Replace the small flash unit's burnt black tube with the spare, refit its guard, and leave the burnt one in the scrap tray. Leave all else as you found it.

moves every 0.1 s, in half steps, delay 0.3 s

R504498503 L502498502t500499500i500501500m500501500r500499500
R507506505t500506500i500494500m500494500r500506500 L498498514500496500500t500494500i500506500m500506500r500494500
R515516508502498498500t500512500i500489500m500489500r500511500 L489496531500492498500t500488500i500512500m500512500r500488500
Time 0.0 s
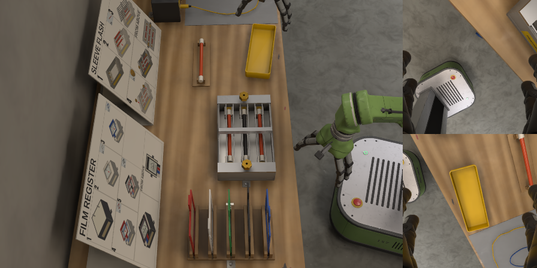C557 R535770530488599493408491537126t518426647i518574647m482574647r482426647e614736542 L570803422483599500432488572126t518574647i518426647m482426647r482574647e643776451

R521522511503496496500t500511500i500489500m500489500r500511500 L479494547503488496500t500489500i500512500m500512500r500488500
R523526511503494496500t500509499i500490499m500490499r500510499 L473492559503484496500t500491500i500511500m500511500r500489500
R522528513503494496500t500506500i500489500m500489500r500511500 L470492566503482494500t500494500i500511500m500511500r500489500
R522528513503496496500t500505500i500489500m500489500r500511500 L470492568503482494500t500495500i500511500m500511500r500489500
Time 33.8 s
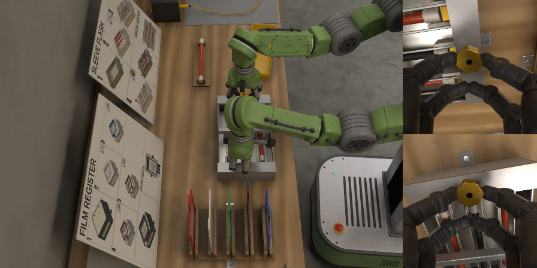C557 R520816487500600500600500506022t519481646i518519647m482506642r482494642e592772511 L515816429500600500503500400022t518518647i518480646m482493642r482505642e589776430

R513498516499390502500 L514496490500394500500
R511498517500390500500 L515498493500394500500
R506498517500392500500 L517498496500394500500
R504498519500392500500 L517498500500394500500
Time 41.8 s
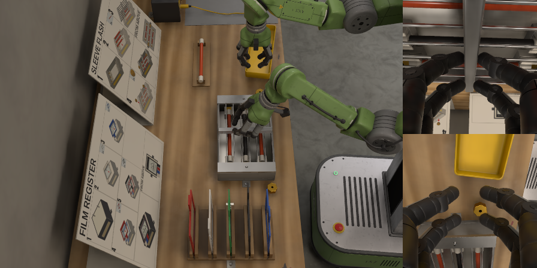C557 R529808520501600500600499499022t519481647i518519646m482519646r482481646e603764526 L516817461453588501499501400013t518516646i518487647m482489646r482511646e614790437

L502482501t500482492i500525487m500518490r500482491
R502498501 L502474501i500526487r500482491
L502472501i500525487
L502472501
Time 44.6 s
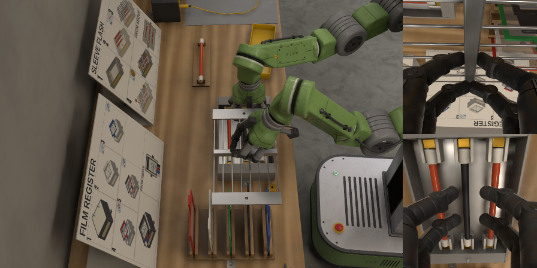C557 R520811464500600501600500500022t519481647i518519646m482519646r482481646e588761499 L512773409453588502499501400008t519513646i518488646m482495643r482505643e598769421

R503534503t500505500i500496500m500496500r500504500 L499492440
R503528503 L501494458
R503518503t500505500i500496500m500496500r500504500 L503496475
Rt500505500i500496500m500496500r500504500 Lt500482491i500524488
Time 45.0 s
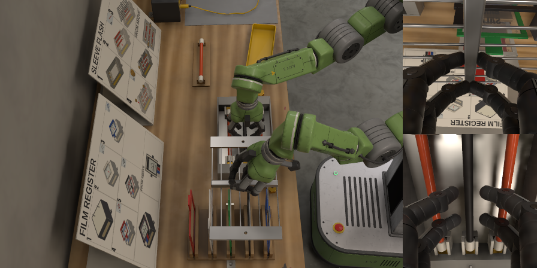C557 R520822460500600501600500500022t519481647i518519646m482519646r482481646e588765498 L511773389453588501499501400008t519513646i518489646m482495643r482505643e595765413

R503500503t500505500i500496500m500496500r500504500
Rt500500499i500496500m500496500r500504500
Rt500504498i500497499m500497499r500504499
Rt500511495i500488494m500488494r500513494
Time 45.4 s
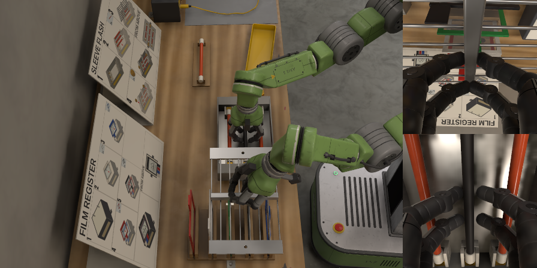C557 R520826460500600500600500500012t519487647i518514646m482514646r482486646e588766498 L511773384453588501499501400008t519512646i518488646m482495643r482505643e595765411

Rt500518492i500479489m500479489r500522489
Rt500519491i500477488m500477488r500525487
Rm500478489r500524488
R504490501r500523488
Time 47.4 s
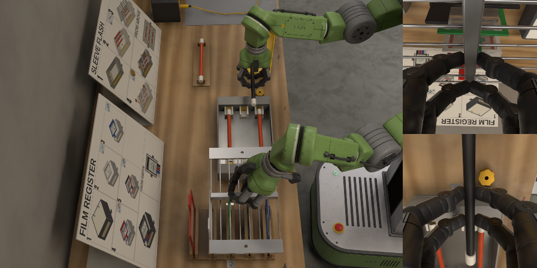C557 R528811507496600500600504498006t519490646i518511645m482511645r482489645e605769522 L511772384453588501499501400008t519512646i518488646m482495643r482505643e595765411

R525510608503514520500
R523516603502512518500
R521524596501508513500
R518526577501504509500
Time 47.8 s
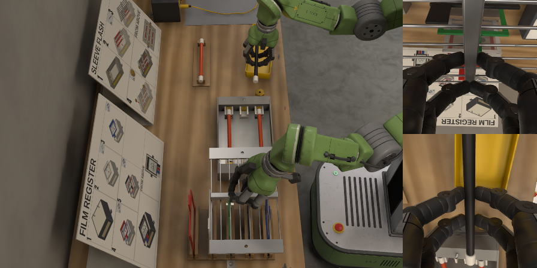C557 R532813531483598502598518490006t519490646i518511645m482511645r482489645e618777529 L511772384453588501499501400008t519512646i518488646m482495643r482505643e595765411

R512522554
R508514531502502501500
hold
Lt500481490i501524488
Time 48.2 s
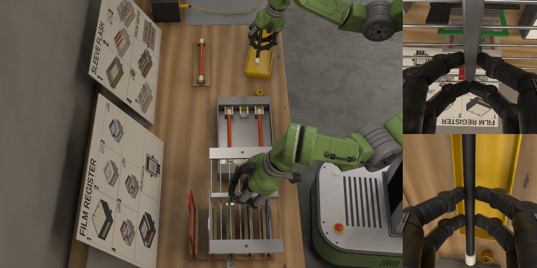C557 R536818550474596503595526485006t519490646i518511645m482511645r482489645e624781532 L511772385453588501499501400008t519512646i518488646m482495643r482505643e595765411

hold
hold
R499518502e494518500
R496536500e496522500
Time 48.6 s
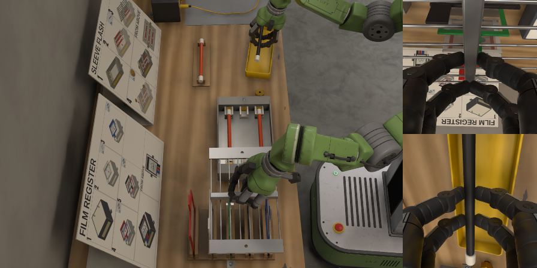C557 R536819552474596504595526485006t519490646i518511645m482511645r482489645e625781533 L511772384453588501499501400008t519512646i518488646m482495643r482505643e595765411

R496540499
R496536499
R500530500
R502520501t500513494i500483492m500484492r500518491 Lt499482491i501524488
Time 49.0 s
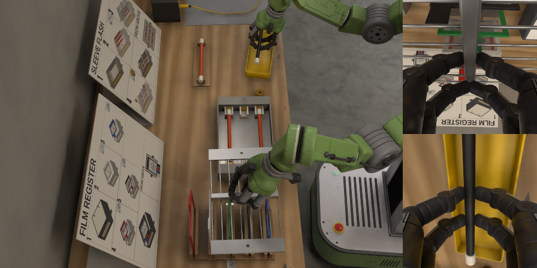C557 R535824552474596504595526485006t519490646i518511645m482510645r482489645e624784533 L511772385453588501499501400008t519512646i518488646m482495643r482505643e594766411

R504510501t500505498i500494498m500494498r500506498 Li501524488
Rt500499500i500501500m500501500r500499500 Li501524488
R502496501t500499500i500501500m500501500 Lt500482491i501524488
R502492501t500498500i500501500m500501500r500498500 Li501524488
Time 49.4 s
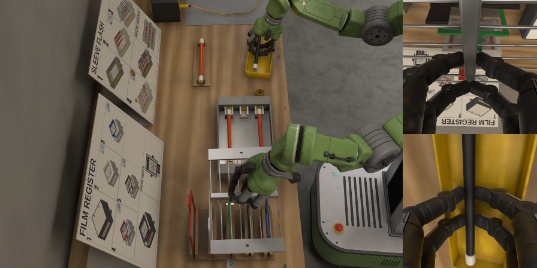C557 R535830552474596504595526485006t519489646i518511645m482511645r482489646e625786532 L511772385453588501499501400008t518512646i518488646m482495643r482505643e594766411

R506480500t500498500i500501500m500501500r500498500 Li501524488
R513466501 Li501524488
R515450499t500497500i500503500m500503500r500497500
R511444498t500496500
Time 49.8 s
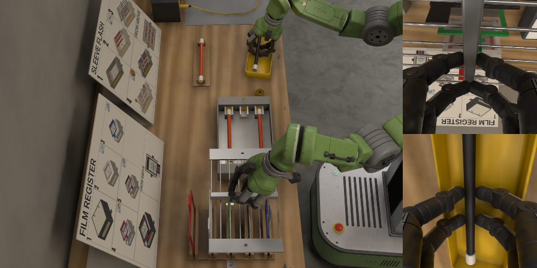C557 R535829552474596504595526485011t519487647i518514646m482513646r482486646e625786532 L511772385453588501499501400008t518512646i518488646m482495643r482505643e594766411

R483452500500498504500i500503500m500503500r500497500
R451468501500494511500m500503501
R422484503501492515500i500502501
R405496502502490518500
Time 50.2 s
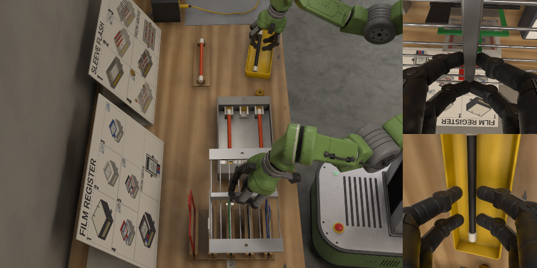C557 R537819551473596504595527485017t519483647i518516646m482516646r482484646e624783533 L511772384453588501499501400008t518512646i518488646m482495643r482505643e594766411

R398500504501490520500
R400502505500490522500
R407502503502492522500
R416500502503492520500r500499501
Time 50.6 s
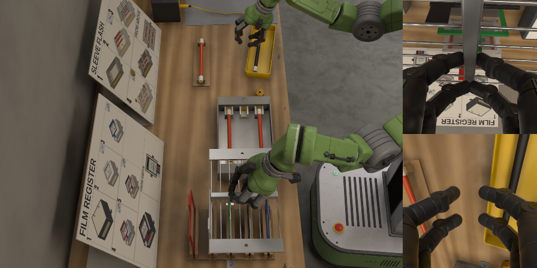C557 R518816552463593503592537491021t519482646i518518647m482518647r482482646e612782535 L511772385453588501499501400008t518512646i518488646m482495643r482505643e594766411

R437498502502494518500
R461498502499496513500
R482500502500498506500
hold
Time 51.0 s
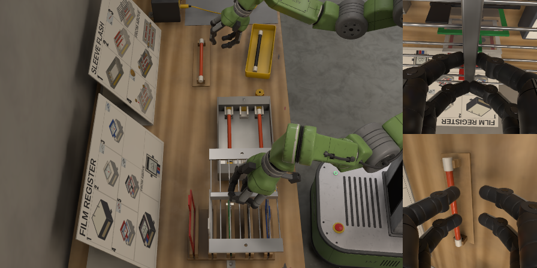C557 R497816552451587502587549498021t519482647i518518647m482518647r482482647e602781537 L511772385453588501499501400008t518512646i518488646m482495643r482505643e594766411

hold
hold
R495510496
R488522491
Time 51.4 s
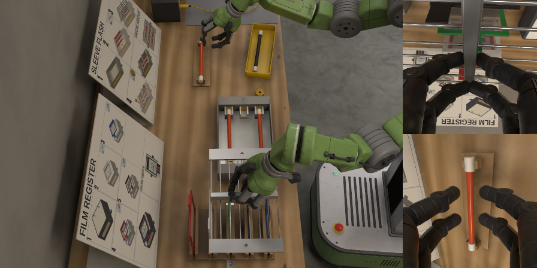C557 R493816552447585501585553499021t519482647i518518647m482518647r482481647e601781537 L511772385453588501499501400008t518512646i518488646m482495643r482505643e594766411

R483530489499498502500
R482532491
R485530494
R485524499t500503500i500497500m500497500r500504500
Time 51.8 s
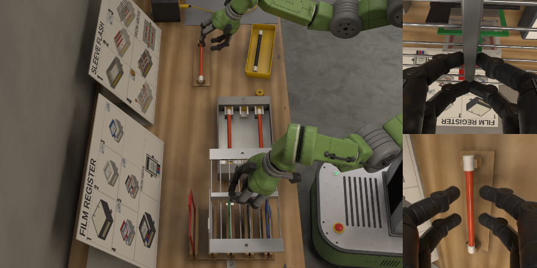C557 R491820551447585501585553499021t519482647i518518647m482518647r482481647e599781536 L511772384453588501499501400008t518512646i518488646m482495643r482505643e594766411

R487522499t500505500i500494500m500495500r500506500
R491516501m500495500r500506500
R497508501t500505500i500494500m500495500r500506500
R501502503t500501500i500497499m500497499r500504499
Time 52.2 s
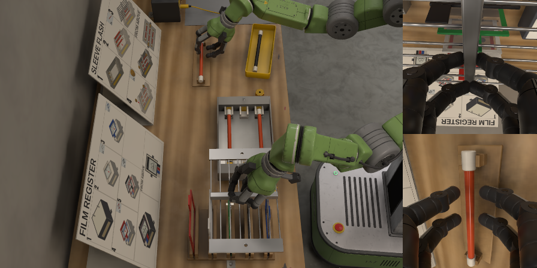C557 R487826550447585500585553499018t519484647i518517647m482517647r482483647e596781536 L511772385453588501499501400008t518512646i518488646m482495643r482505643e594766411

Rt500507497i500489495m500489495r500511495
R502500501t500513494i500480490m500480491r500520490
R502500501t500517491i500475487m500476487r500525486
R502498501
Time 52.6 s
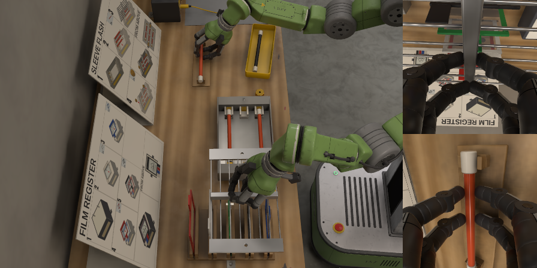C557 R486828550447585500585553499010t519487647i518513647m482513647r482487647e596781536 L511772384453588501499501400008t518512646i518488646m482495643r482505643e594766411

R504488501m500477488
R504474500
R510460495
R515450493
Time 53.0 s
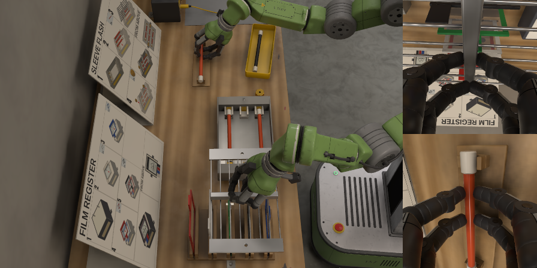C557 R486828549447585500585553499006t519489646i518511646m482511645r482489646e596781536 L511772385453588501499501400008t518512646i518488646m482495643r482505643e594766411

R515452493
R513462494
R508478495
hold
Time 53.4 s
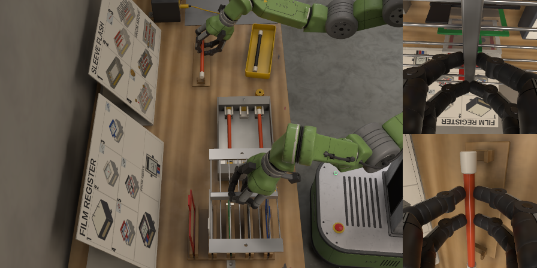C557 R488820548446584501584554499006t519489645i518511646m482511646r482489646e597780536 L511772384453588501499501400008t518512646i518488646m482495643r482505643e594766411

hold
hold
R509496486
R517494468 L504496501
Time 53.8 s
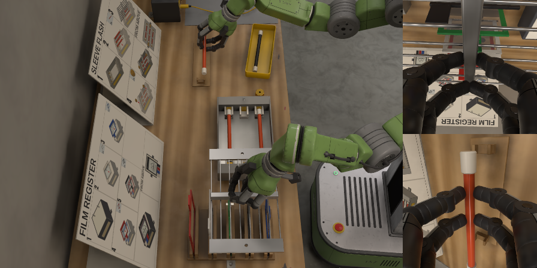C557 R489816547447585501585553499006t519489645i518511646m482511646r482489646e597779535 L511772384453588501499501400008t518512646i518488646m482495643r482505643e594766411

R526490443
R533488425
R536490415501500496500
R536490411501500492500
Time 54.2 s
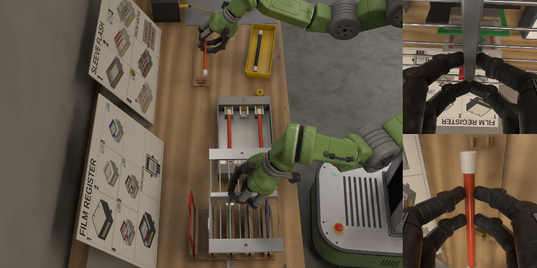C557 R491815542447585501585553499006t519489645i518511646m482511646r482489646e600781533 L511772385453588501499501400008t518512646i518488646m482495643r482505643e594766411

R537492409499500487500
R534494410498500482500
R534498410498500476500
R534498410499500474500
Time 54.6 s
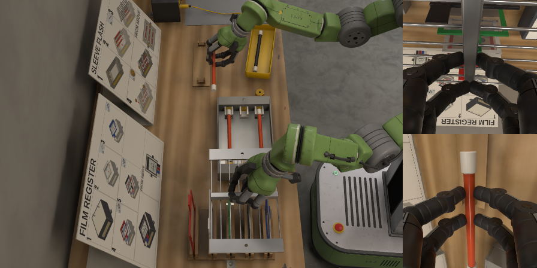C557 R499813523450586501586550500006t519489645i518511646m482511646r482489646e604781526 L511772384453588501499501400008t518512646i518488646m482495643r482505643e594766411

R534496410498500471500
R536498411498500471500
R536498411500500472500e469456458 Le498500499
R534498410500500472500
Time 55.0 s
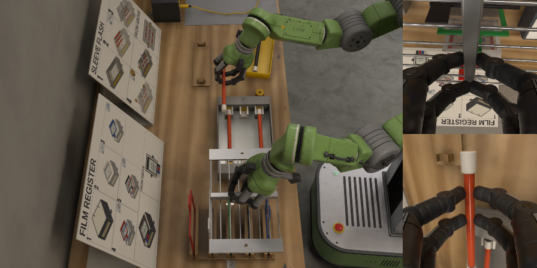C557 R506813503465594501594535499006t519489645i518511646m482511646r482489646e599776518 L511772384453588501499501400008t518512646i518488646m482495643r482505643e594766411

R534498410498500471500
R534502415497498473500
R527510435499500480500
R517522460498500489500
